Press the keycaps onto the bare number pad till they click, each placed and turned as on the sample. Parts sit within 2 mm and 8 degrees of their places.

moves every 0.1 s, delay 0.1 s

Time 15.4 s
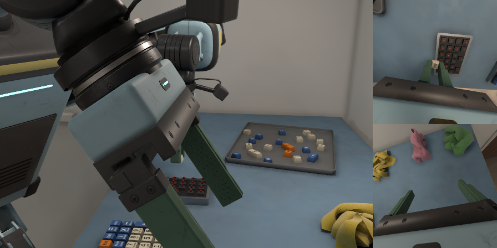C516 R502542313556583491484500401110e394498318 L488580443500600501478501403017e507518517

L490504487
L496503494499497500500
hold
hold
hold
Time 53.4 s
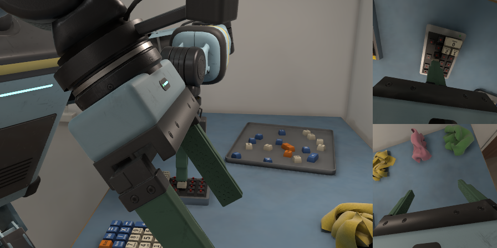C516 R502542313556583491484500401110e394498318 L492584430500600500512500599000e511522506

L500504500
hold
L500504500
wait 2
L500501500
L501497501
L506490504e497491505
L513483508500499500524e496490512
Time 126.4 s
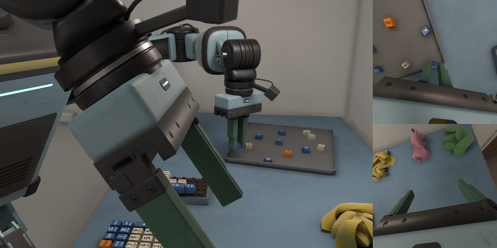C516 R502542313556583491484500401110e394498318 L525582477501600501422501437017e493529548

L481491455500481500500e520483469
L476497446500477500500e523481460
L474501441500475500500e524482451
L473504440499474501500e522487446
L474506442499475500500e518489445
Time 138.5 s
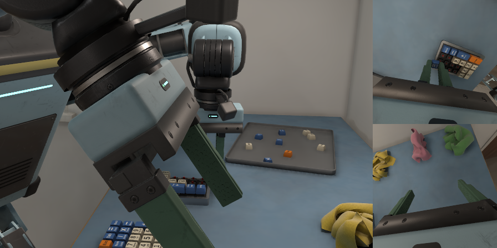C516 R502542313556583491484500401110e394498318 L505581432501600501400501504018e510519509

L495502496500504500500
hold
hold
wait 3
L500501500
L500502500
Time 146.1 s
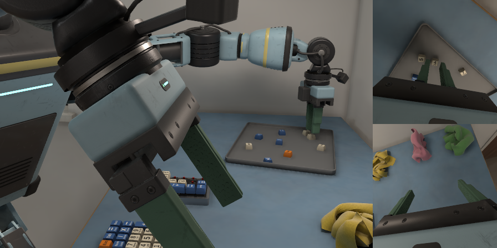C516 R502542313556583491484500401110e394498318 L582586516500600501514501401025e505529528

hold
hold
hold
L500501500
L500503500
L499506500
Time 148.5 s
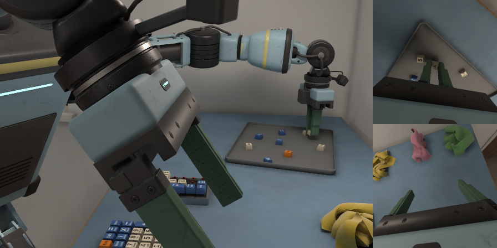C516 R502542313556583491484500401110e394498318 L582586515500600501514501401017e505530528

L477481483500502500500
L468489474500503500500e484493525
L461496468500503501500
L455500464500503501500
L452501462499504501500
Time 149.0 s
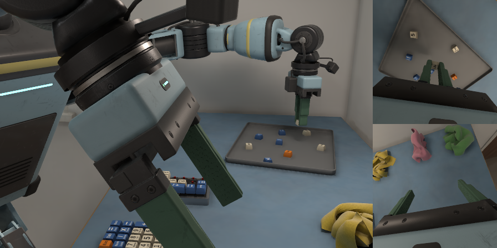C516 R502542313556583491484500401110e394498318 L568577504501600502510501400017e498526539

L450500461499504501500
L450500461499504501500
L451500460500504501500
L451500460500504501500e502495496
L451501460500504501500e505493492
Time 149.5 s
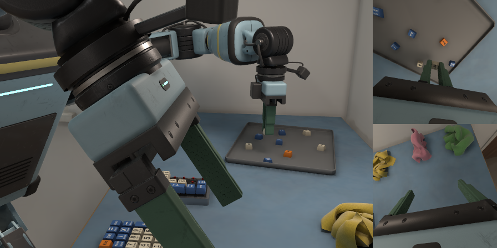C516 R502542313556583491484500401110e394498318 L542577483502600501502501400017e494527545

L451501460499503501500e507493489
L450501460500503501500
L450501460500504501500
L451503460500504501500
L452504461500504501500e516488467
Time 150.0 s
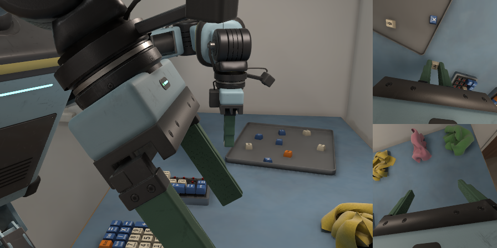C516 R502542313556583491484500401110e394498318 L516578462502600501496501400017e499523538

L454506463499504501500e515488464
L458508466499503501500e514490464
L466508473500502501500e511491465
L475507480500502501500
L485505488
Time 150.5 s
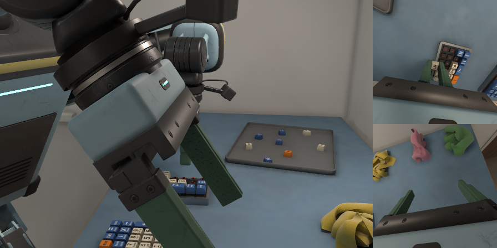C516 R502542313556583491484500401110e394498318 L493581444501600501490501401017e507518519

L494503494
hold
hold
L500500500
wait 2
L500501500
L500502500
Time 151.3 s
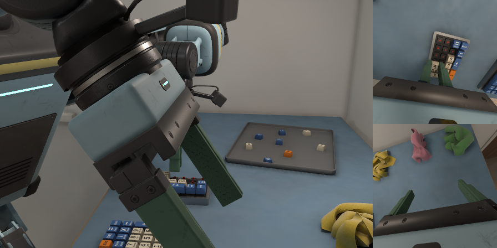C516 R502542313556583491484500401110e394498318 L489582440501600500488500401017e508517515

L500503500
L500504500500500499500
L500505500
L500506500
L500506500
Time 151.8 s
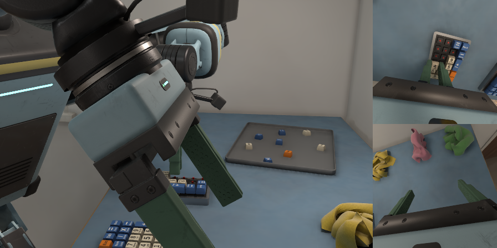C516 R502542313556583491484500401110e394498318 L489584440501600500489500401017e508518515

L500505500
L500504500
hold
hold
L500500500
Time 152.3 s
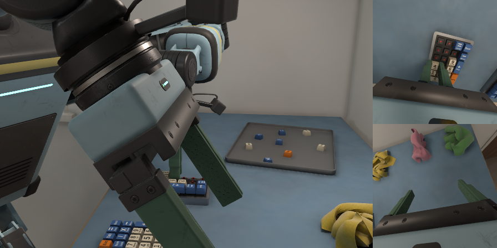C516 R502542313556583491484500401110e394498318 L489587440501600500488500401017e509519514

hold
hold
L500500500500500500514
L500500500500500500505
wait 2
L500498500
L500495500
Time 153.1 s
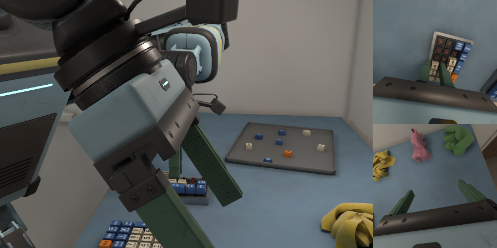C516 R502542313556583491484500401110e394498318 L489587440501600500488500401022e509519514

L500493500
L499493500
L499495500
L499497500
L499499500
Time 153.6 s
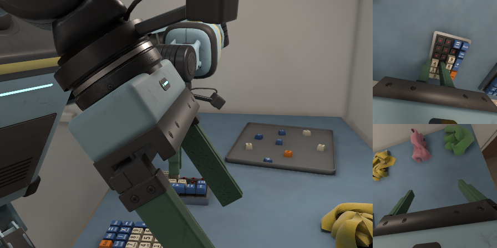C516 R502542313556583491484500401110e394498318 L489584440501600500489500401022e508518515

hold
hold
L500500500500500500478
hold
hold
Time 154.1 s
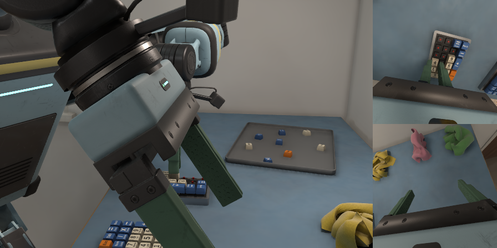C516 R502542313556583491484500401110e394498318 L489583440501600500489500401009e508518515

hold
hold
L500501500
L500503500
L500504500
L500505500
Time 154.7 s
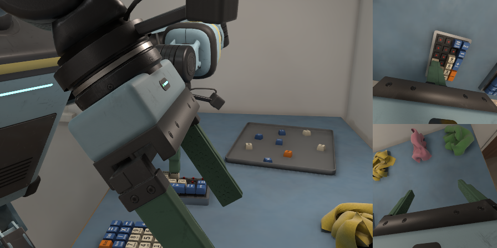C516 R502542313556583491484500401110e394498318 L489584440501600500489500401000e508518514

L500504500
L500504500
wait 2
L501500501
L502496502
L509488505500497500500
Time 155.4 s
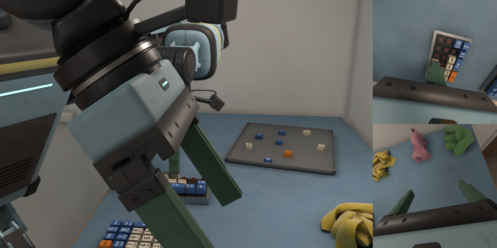C516 R502542313556583491484500401110e394498318 L489585440501600500488500401000e509519514

L517482509500494500525
L529484517500490500500
L541490523500486500500e489502532
L550496529500483501500e488506532
L554499531500482500500e489510528
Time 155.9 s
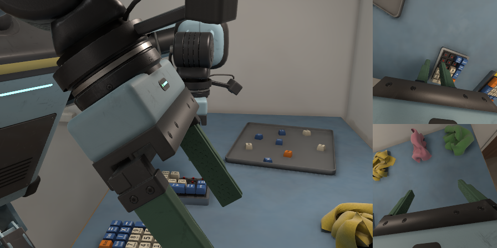C516 R502542313556583491484500401110e394498318 L501578447501600500503500400025e505518525

L557500532500481500500e490508523
L557500532500481500500
L557500532501481499500
L557501532501481499500
L558501532500481499500
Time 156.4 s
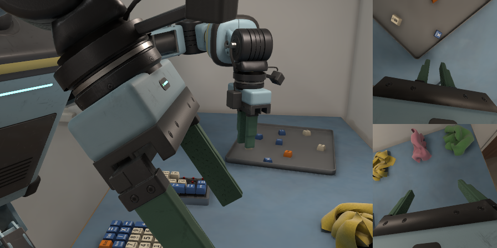C516 R502542313556583491484500401110e394498318 L531578465500600501537501407025e500523536

L557501532500481500500
L558503532500481500500e506498489
L557507531501481499500
L555510530501482499500
L551514528500483499500
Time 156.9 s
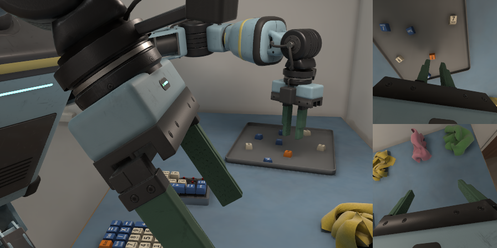C516 R502542313556583491484500401110e394498318 L562579483500600501567501426025e502524533

L542514522500486498500
L531512515501490499500
L517508507501495499500
L508505502501498499500
L503503500
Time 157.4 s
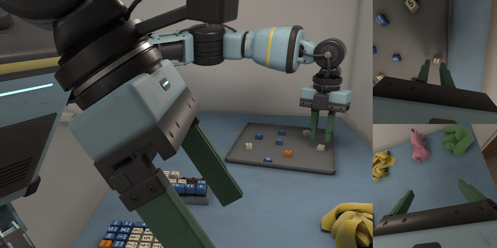C516 R502542313556583491484500401110e394498318 L581585494499600501582501443025e508527521

hold
hold
hold
hold
L500501500
L500503500499499500500
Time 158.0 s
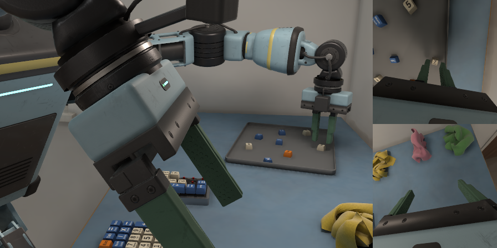C516 R502542313556583491484500401110e394498318 L581586494500600502582501443025e508528520

L500505500
L500507500
L500508499
L500508499
L501506500
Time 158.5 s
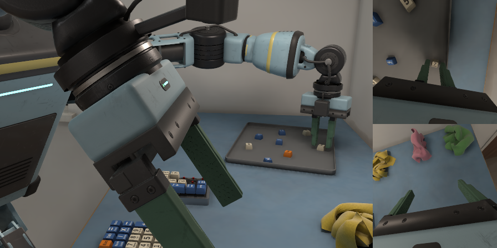C516 R502542313556583491484500401110e394498318 L581589494500600501583500444025e508529520

L500504500
L500502500
hold
L500500500500500500489
hold
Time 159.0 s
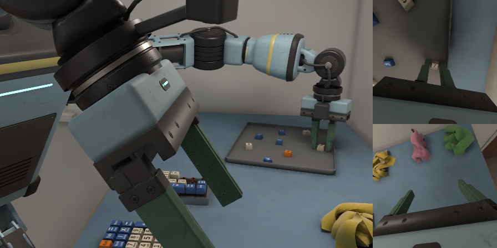C516 R502542313556583491484500401110e394498318 L581591494500600501583500444025e509530520

hold
L500500500500500499495
hold
L500500500500500500500
hold
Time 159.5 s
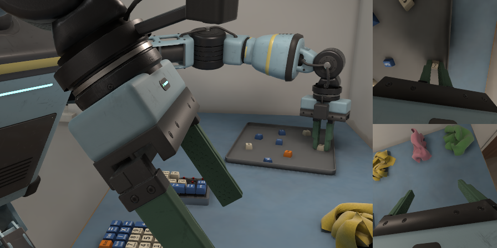C516 R502542313556583491484500401110e394498318 L581591494501600501583500444017e508530521

hold
hold
L500495500
L500489500
L498481499500501500500
L494475497500502500500
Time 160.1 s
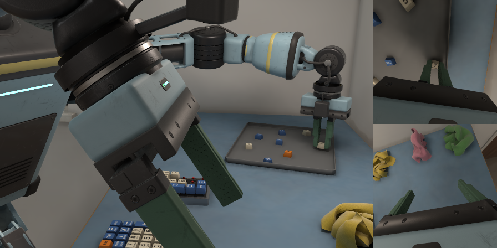C516 R502542313556583491484500401110e394498318 L581589494501600501583500444017e508529520

L485475491500505500500
L476480486500508500500
L465488480500512501500e491491520
L457495474500516501500
L451499470500518501500
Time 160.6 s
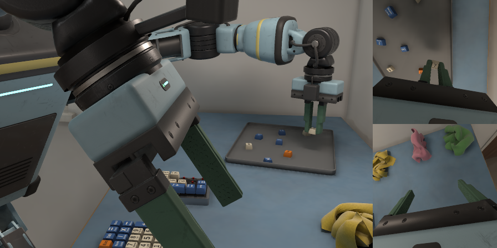C516 R502542313556583491484500401110e394498318 L571578488501600501575500434017e505524528

L448500468500518501500
L447500468500518501500
L447501468500519501500
L447501468500519501500e498495502
L447501468500518501500
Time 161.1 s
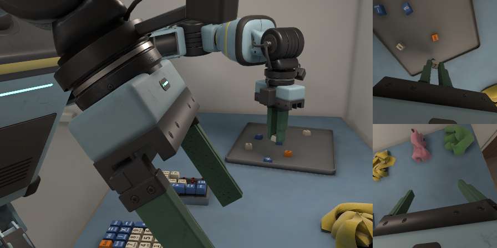C516 R502542313556583491484500401110e394498318 L544577471502600501549500413017e501524535

L447500468500519501500
L447501468500519501500
L447503468499519501500
L448505468500518501500e509490478
L451507470500517501500
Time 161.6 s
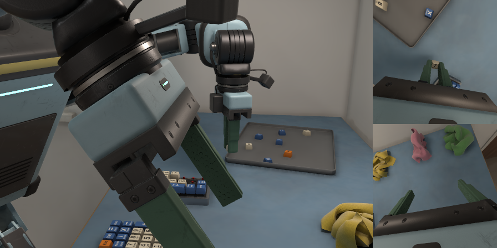C516 R502542313556583491484500401110e394498318 L516578454502600501516500401017e503521530

L456507473500516501500
L465507479500513501500
L475506485500508500500
L486505491499505500500
L494503496
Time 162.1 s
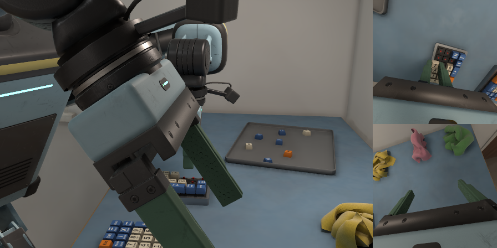C516 R502542313556583491484500401110e394498318 L495581441501600501490501400017e508518517

hold
hold
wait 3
L500501500
L500502500
L501503500
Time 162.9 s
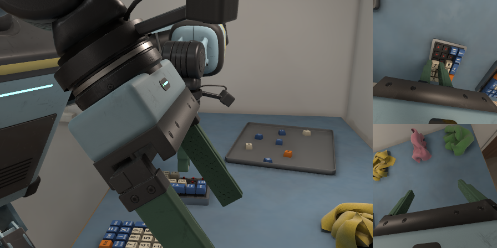C516 R502542313556583491484500401110e394498318 L493582440501600500488500401017e508518516

L501504500
L500506500
L500507500
L500506500
L500505500
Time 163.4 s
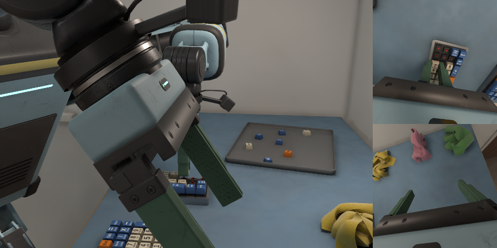C516 R502542313556583491484500401110e394498318 L493585440501600500488500401017e508519515

L500504500
hold
L500500500501500500500
L500500500
hold
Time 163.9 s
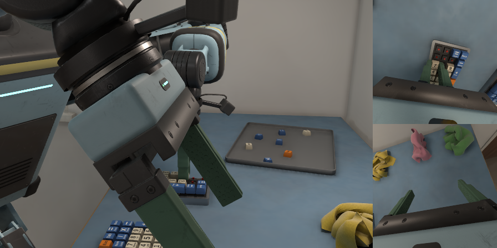C516 R502542313556583491484500401110e394498318 L493587440501600501488501401017e509520515

hold
L500500500500500500514
L500500500500500500505
hold
hold
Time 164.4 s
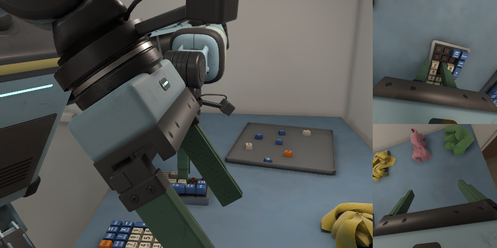C516 R502542313556583491484500401110e394498318 L493587440501600501488501401023e509520515

L500498500
L500495500
L500493500
L500493500
L500495500
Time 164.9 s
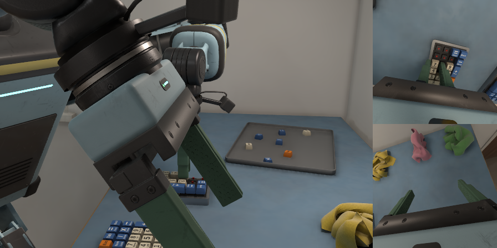C516 R502542313556583491484500401110e394498318 L493585440501600501488501401022e509519515

hold
L500499500
Le499495499
hold
hold
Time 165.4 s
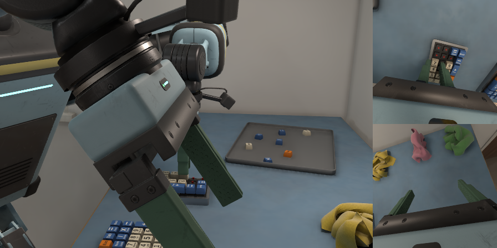C516 R502542313556583491484500401110e394498318 L493583440501600501489501401022e508518515

hold
L500500500500500500478
hold
hold
hold
